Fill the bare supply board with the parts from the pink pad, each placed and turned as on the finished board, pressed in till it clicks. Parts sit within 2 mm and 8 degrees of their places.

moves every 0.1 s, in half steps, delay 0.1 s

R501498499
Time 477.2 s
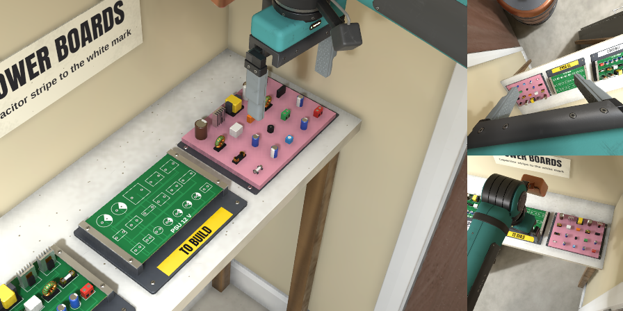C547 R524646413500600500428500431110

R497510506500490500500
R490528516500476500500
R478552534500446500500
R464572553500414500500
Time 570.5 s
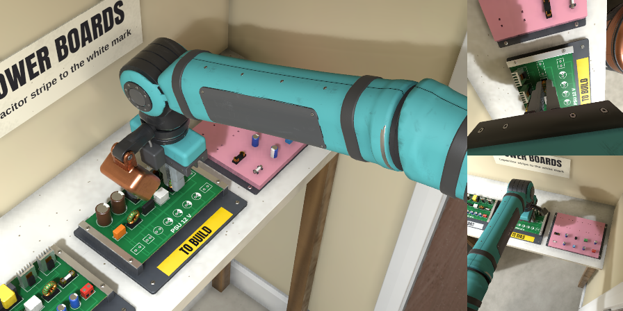C547 R485712431505600506579500438007

hold
hold
R503498500
R504498502
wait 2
R503504500
R502510499
R502516499
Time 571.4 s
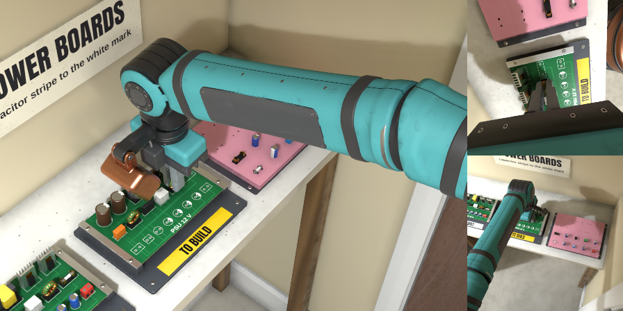C547 R485712431504600506579500438007

R503522500
R503522500
R503520500
R503508500
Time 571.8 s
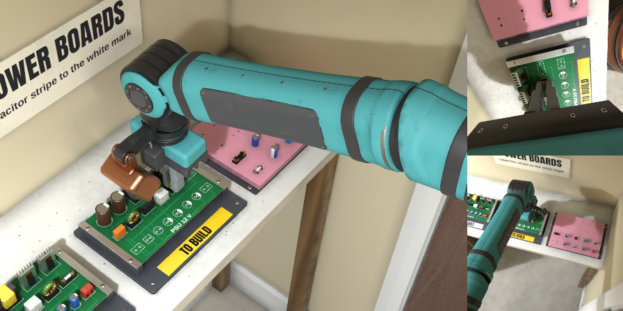C547 R485713431504600507579501438007

R503498500
R503494500
hold
hold
hold
R503494500500500500510
R503494500500500500507
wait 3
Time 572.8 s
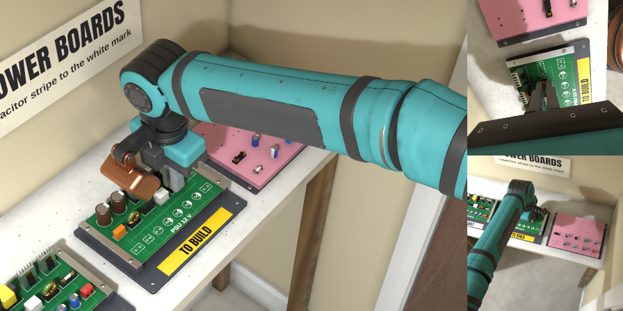C547 R485713431505600506579500438007

hold
hold
hold
R502486499
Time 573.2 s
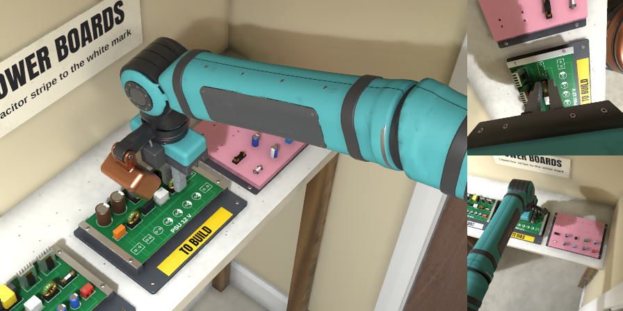C547 R485712431505600506579500438014

R502462499
R507448502
R519452511
R538472526498500501500
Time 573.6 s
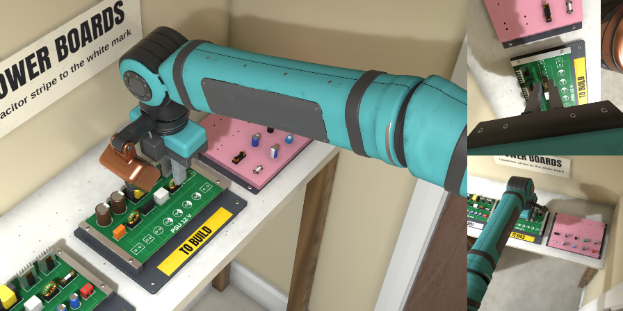C547 R485707431505600506579500438014

R559490543495500504500
R577506556494500505500
R585518563494500505500
R584526561494500505506
